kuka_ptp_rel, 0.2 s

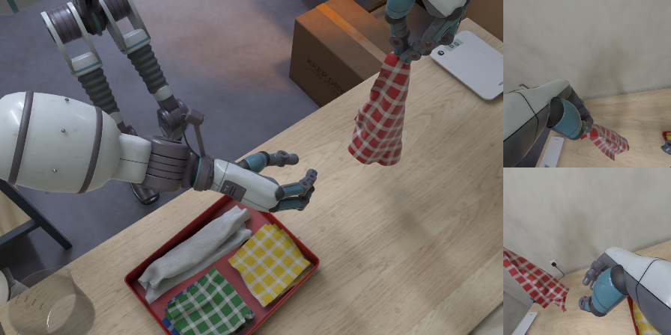R joints 142 34 -132 106 144 15 40, 789 72 1086, 0 91 -40, 100 0 -1, 26, tips 21 35 153, 30 81 155, 6 81 155. L joints 152 42 -103 92 79 -91 75, 808 238 1310, 1 -1 -100, -87 -49 -1, 0, tips 19 -52 152, 28 -62 154, 6 -65 154. Torso joints 430. Base. Camera 1067 -233 1790, -41 29 -87, 58 81 0

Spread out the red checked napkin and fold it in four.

R: PTP_REL {A1 0.19, A2 -0.70, A3 -0.22, A4 -0.04, A5 0.53, A6 0.46, A7 -0.01}
R: GRIP(25.7)
L: PTP_REL {A1 -0.01, A2 -1.23, A3 -0.36, A4 -1.10, A5 -0.17, A6 -3.04, A7 4.98}
